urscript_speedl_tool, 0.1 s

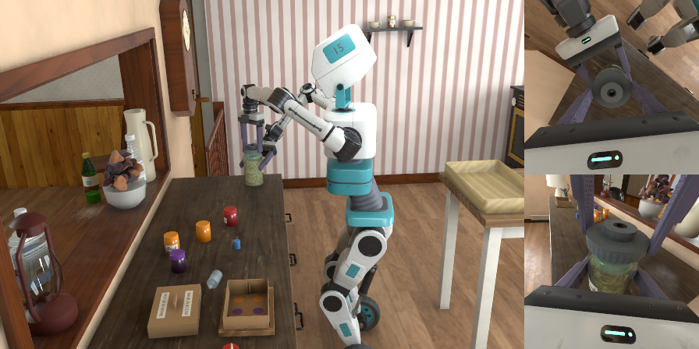R -86 743 2133, -47 37 -80, -86 0 51, 92. L -76 659 2150, 0 100 0, 68 0 -73, 90. Base. Camera 837, -2 35 94, 100 5 0

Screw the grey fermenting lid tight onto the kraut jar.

speedl(in_tool([0.000, 0.000, 0.000, 0.00, 0.00, 0.00]), a=5) # right
rq_move(97) # right
speedl(in_tool([-0.004, 0.006, 0.000, 0.01, -0.01, 2.04]), a=5) # left
rq_move(87) # left
set_base([0.000, 0.000, 0.00])
